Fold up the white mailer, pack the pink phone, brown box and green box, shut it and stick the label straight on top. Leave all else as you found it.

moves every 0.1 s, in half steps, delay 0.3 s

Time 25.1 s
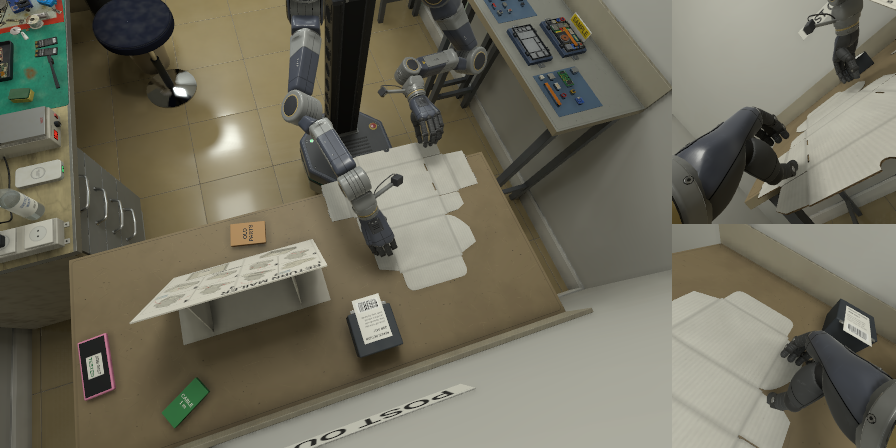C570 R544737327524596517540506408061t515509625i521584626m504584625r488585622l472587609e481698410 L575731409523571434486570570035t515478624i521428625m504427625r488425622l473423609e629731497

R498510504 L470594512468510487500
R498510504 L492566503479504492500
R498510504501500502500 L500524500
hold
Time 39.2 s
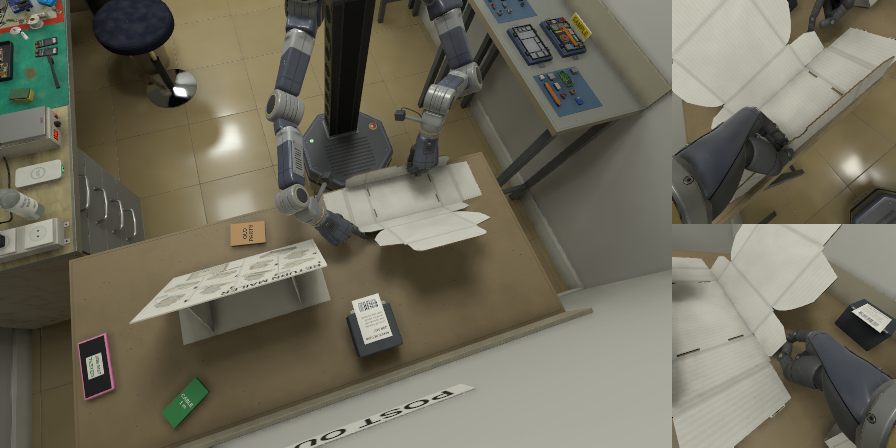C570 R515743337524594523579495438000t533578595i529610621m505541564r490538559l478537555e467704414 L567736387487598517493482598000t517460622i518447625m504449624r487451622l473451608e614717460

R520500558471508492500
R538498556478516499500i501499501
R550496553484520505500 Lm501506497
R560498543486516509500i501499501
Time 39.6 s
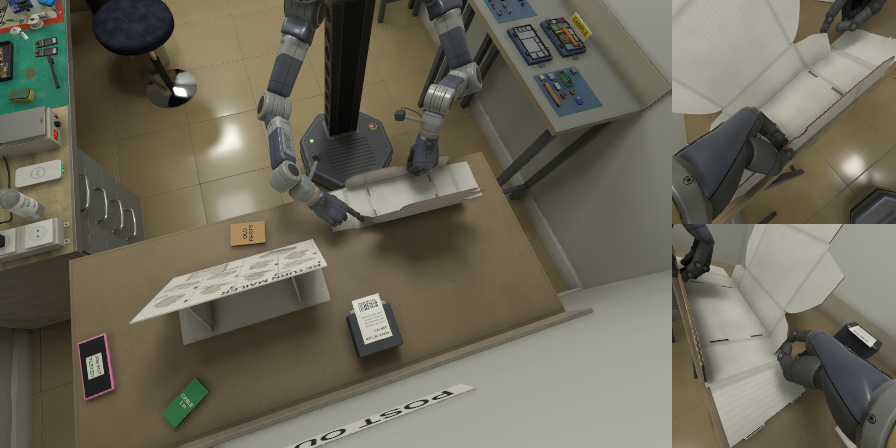C570 R513742348531595503580476445000t533578595i528611621m505541564r490538559l478537555e457722430 L567736387488598517493482598000t517460622i518447625m504448624r487450623l473451608e614717460

R565502525488508507500i501500500
R569510504492502503500i501499500
R564518486493500497500
R552522474i501501499
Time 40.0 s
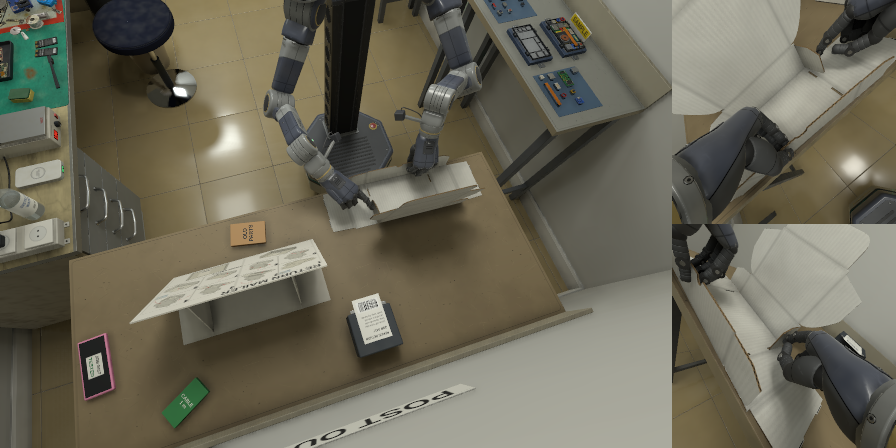C570 R522741359529595486573469439000t533578595i528610622m505541564r490538559l478537555e459734443 L566736387487598517493482598000t517460622i518447625m503448624r487451622l473451608e614717460

R538520471
R523512481
R507502493i500502499
R495490503499502498500 Lt500466479r500501499
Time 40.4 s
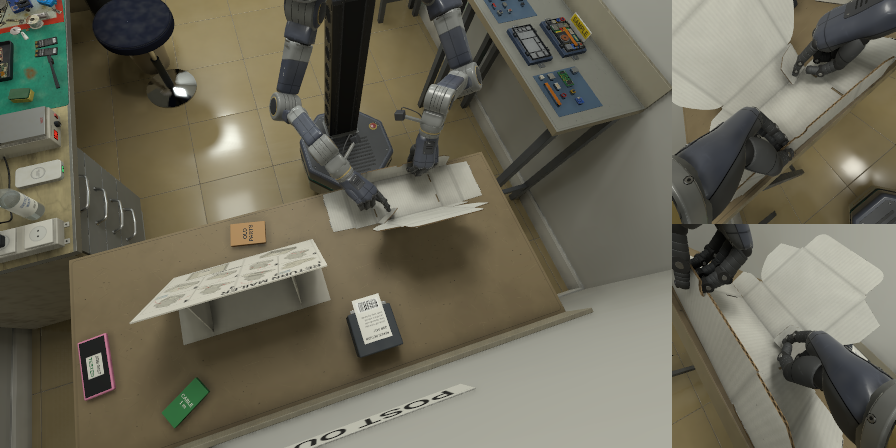C570 R536745356529594481572466439000t533578595i529608622m505541564r490538559l478537555e464735441 L566736387487598517493482598000t517460622i518447625m503448624r487451622l473451608e614717460

R489478509501502497500
R477456524502500496500e483498506
R465434538504500495500e474496507 Lm501507497r501503499
R459424554506500498500
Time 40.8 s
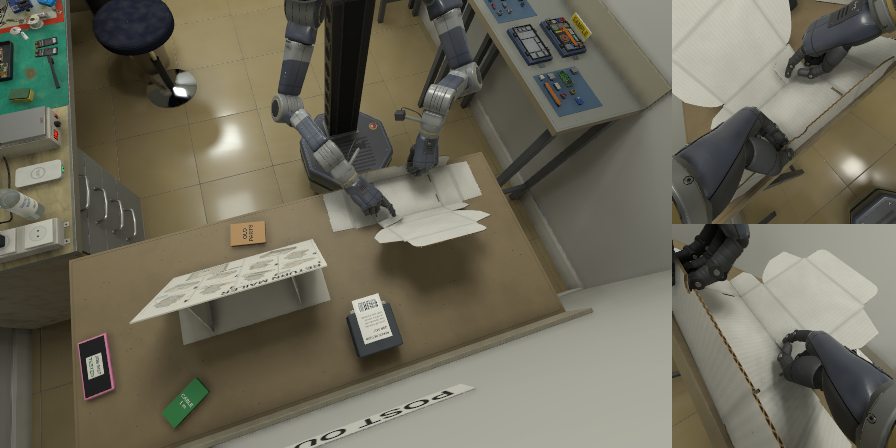C570 R538745354529594480572465439000t533578595i530610621m505541564r490538559l478537555e465734440 L566736387487598517493482598000t517460622i518447625m504448624r487451622l473451608e614717460

R453424568509498504500i500500501
R440444573512494511500
R426468575514490515500 Li502519491r500501499
R417488574515488516500
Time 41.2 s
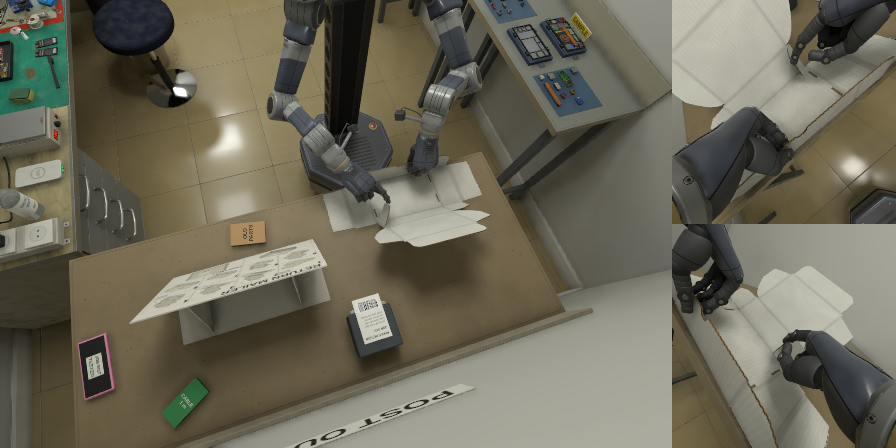C570 R531733362531593483570465438000t533578595i529610621m505541564r490538559l478537555e461734442 L567736387487598517493482598000t517459622i518447625m504448624r487451622l473451608e614717460

R415502572513488518500e463498528
R429526556511490514500 Li501518492r501503499
R450550536508494509500
R473562517505496504500
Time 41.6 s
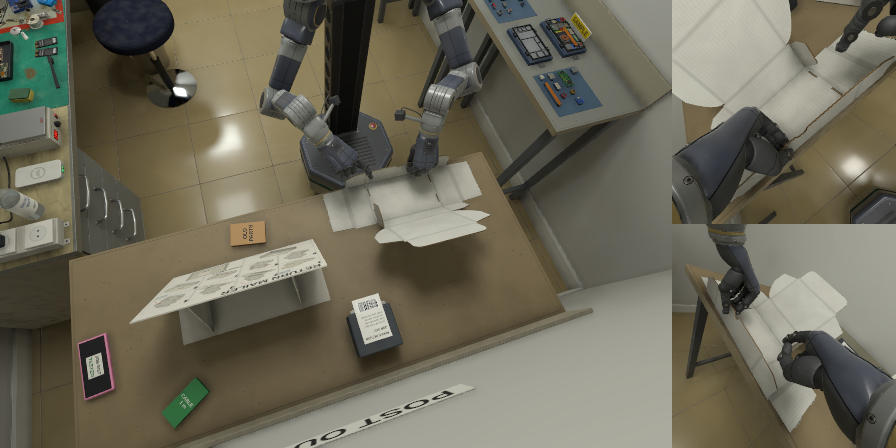C570 R516725378523597493577477440000t533578595i529610622m505541564r490538559l478537555e454733445 L567736387487598517493482598000t517459622i519446625m504448624r487451622l473451608e614717460

R488560500
R501536471 Lr500501499
R511508446502500503500
R528492440503498505500
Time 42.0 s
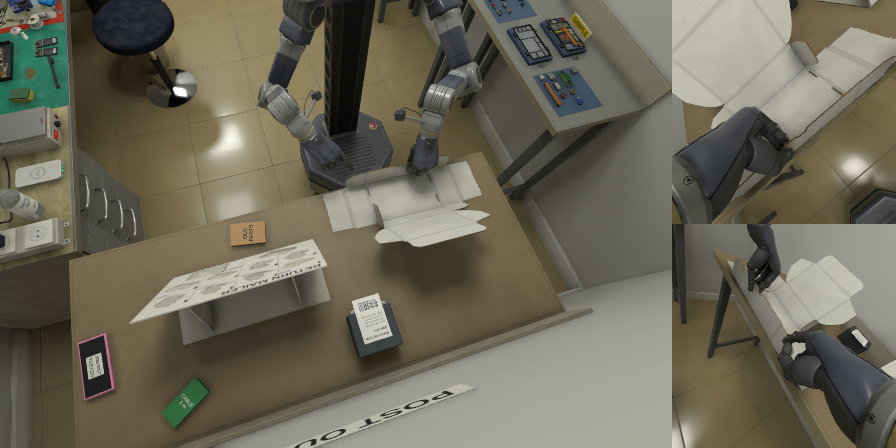C570 R503736387517599499581485443000t533578595i529610622m505541564r490538559l478537555e453738456 L567736387487598517493482598000t517459622i519446625m504448624r487451622l473451608e614717460

R544486446503496508500i499499500
R558484461505494511500
R566484477509490514500i499502499e512452429
R571484496510484515500e517452433
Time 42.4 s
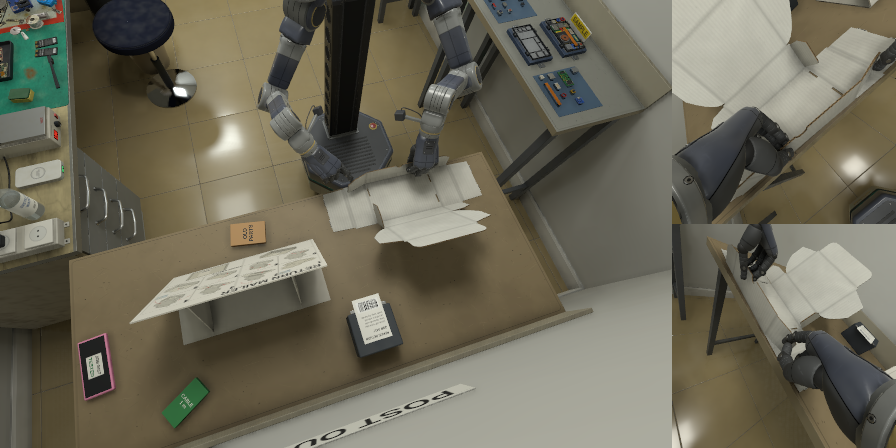C570 R506738378515599501582488443000t533578595i530609622m505541564r490538559l478537555e452734448 L567736387488598517493482598000t517459622i519446625m504448624r487451622l473451608e614717460

R567482512508480516500i500503498
R555488534507478515500i501504498
R541494550506480513500i501504498
R522498538503488508500i501503499
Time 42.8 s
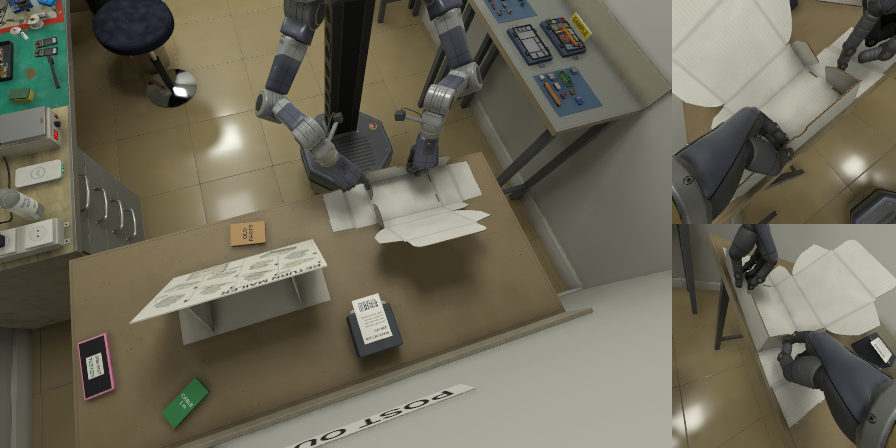C570 R519735372505600508587500450000t533578595i528607622m505541564r490538559l478537555e455723432 L567736387488598517493482598000t517459622i519446625m504448624r487451622l473451608e614717460

R507498515
R500488500501500497500i501501500
R496472493500504496500i501500500
R477442486495514489500i501499500
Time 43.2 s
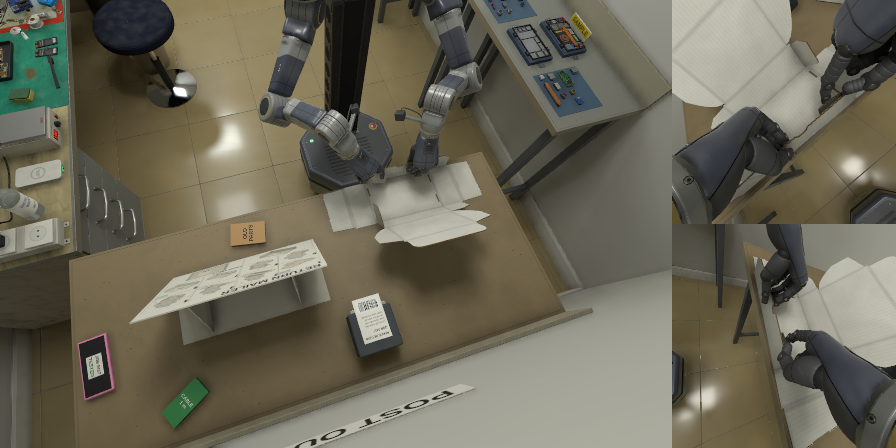C570 R527733380494599511592510462000t533578595i528611620m505541564r490538559l478537555e459720427 L567736387487598517493482598000t517459622i519446625m504448624r487451622l473451608e614717460

R459416481492526479500
R442416482492538472500i500499501
R434432489491542470500i500499501e463518535
R455462495494530480500e473514529
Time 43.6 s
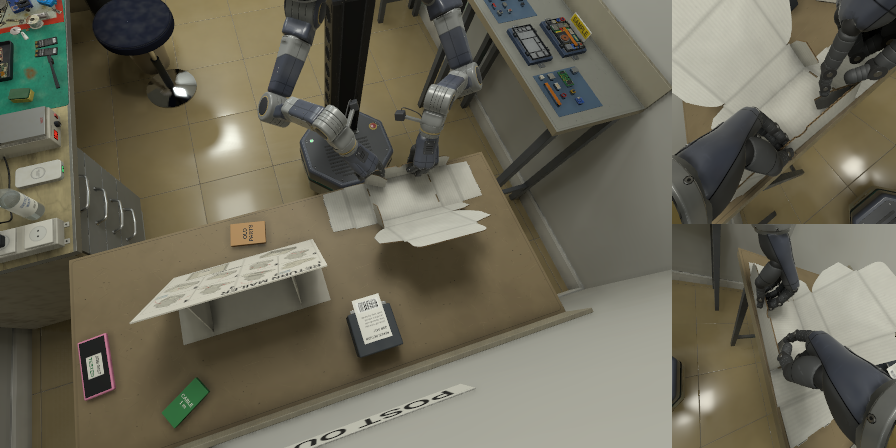C570 R526726378499599510591506458000t533578595i529611620m505541564r490538559l478537555e458718426 L567736387487598517493482598000t517459622i519446625m504448624r487451622l473451608e614717460

R483488499
Lt500466480m501508496r500501500
hold
hold
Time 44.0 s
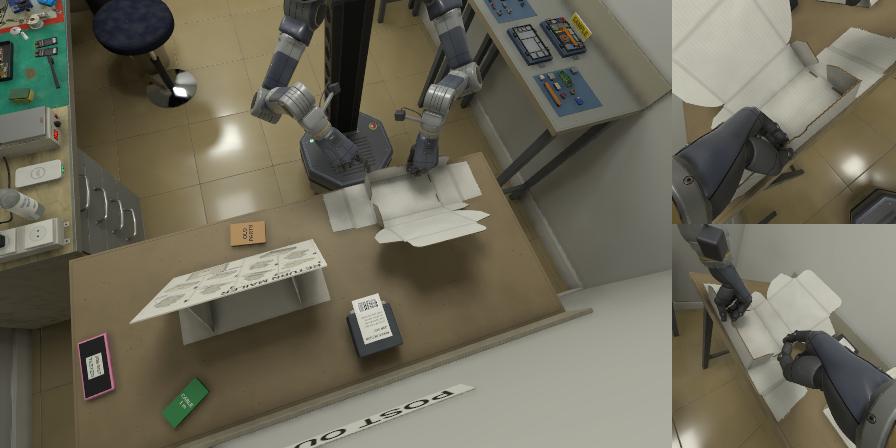C570 R514712375519598502576486436000t533578595i529610621m505541564r490538559l478537555e451721432 L567736387488598517493482598000t517459622i519446625m504448624r487451622l473451608e614717460

hold
Rt500499501m500500501 Lm500509495r500500501
Rt499486514i498499501m500498511r500499503
Rt494461528i495497502m500507538r499498525l501496512 Lm501508496r500499500
Rt489427528i493496503m499536555r498521554l500504538 Lm501506497r500498500
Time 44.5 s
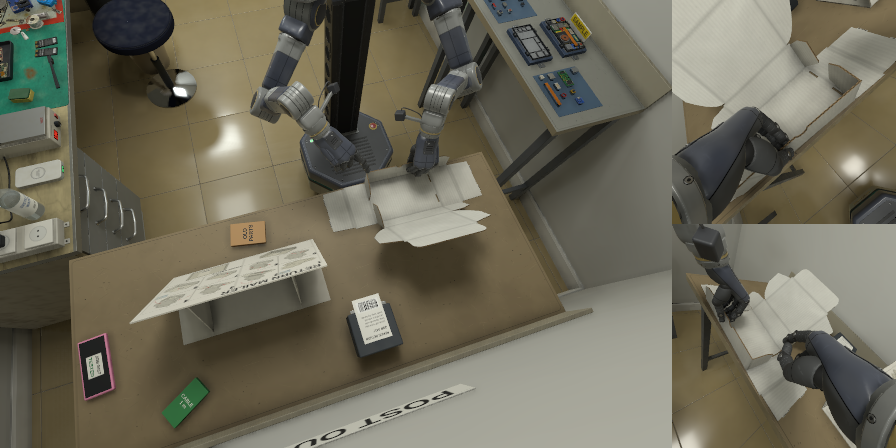C570 R514712375519598502575486435000t533578595i529610621m505541564r490538559l478537555e451721432 L567736387488598517493482598000t518459622i519446625m504448624r487450622l473451608e614717460

Rt487434515m496558545r497559557l496536552
Rt487451500i497498501m498549521r497568533l488565533 Lt500467480i500518492m500507497r501506497
Rt492475495m502527503r499547507l494557509
Rm501516500r500519498l502530495 Li499517493
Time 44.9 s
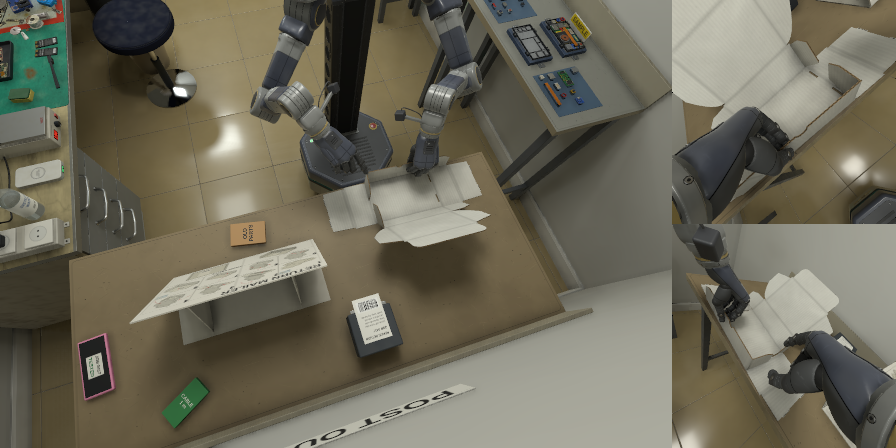C570 R514712375519598502575486436045t525524627i523607624m502560615r489545603l482537584e451721432 L567736387487598517493482598000t518459622i519446625m504448624r487449623l473451608e614717460

Rl502509496 Li498514494m501505498r501502499
Rr500502499l502506497 Li499516493
Li500518492m501506497
Rt500510502i500496502m500496500r500496500l500495502 L498512504500500500500t499474487i498513495m501505498
